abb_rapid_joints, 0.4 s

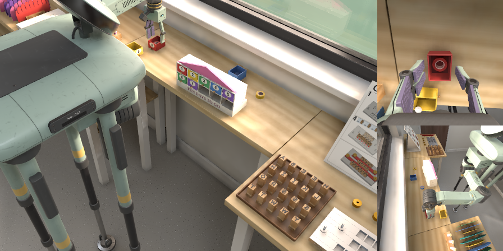R joints -80 104 79 84 78 101 169, 679 326 956, 2 0 -100, 7 -100 0, 62. Torso joints 610. Base. Camera -265 -789 1862, 51 48 -71, 70 -71 2
MoveAbsJ [-79.7,103.5,79.0,84.3,77.5,101.0,168.6], vmax, fine, tool0;
g_MoveTo 62.0;
Set_torso [610.3];
Set_base [0.0,0.0,0.0];

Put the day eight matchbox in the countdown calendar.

MoveAbsJ [-86.4,101.0,77.0,93.4,79.5,95.4,166.2], vmax, fine, tool0;
Set_base [0.0,0.1,0.0];
